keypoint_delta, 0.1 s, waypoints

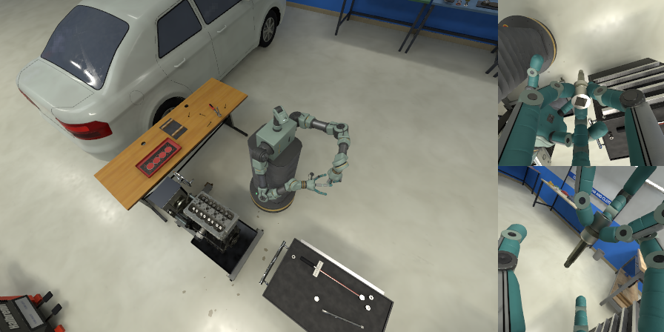R 444 1422 627, 100 4 -2, -2 -6 -100, 142, tips 0 -82 147, 68 39 148, -71 41 146. L 466 1369 633, 2 100 0, 92 -2 -38, 17, tips 0 17 146, 15 -9 145, -14 -8 145. Base. Camera 2515, -7 87 49, 100 9 0

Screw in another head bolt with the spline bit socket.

R478500501501499499500498499t500500500i501500500m500500500 L500500500486500505514499494t500481490i480515487m518514487 B500500500
